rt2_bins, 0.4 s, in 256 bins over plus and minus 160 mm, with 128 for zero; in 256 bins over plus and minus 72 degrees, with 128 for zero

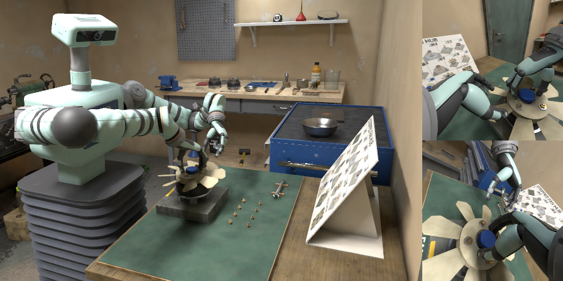R 433 0 147, -6 4 -100, 71 70 -1, 47, tips 13 10 104, 20 70 106, 5 69 105. L 466 80 175, -26 -59 -76, -92 40 0, 31, tips 13 -9 105, 13 -69 105, 5 -36 63. Base. Camera 885 -912 583, -37 87 -32, 93 37 -4

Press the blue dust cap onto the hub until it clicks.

0 128 128 133 126 125 128 102 128 128 128 128 128 128 128 128 128 128 128 128 128 128 128 156 128 128 128 128 128 128 128 128 128 128 128 128
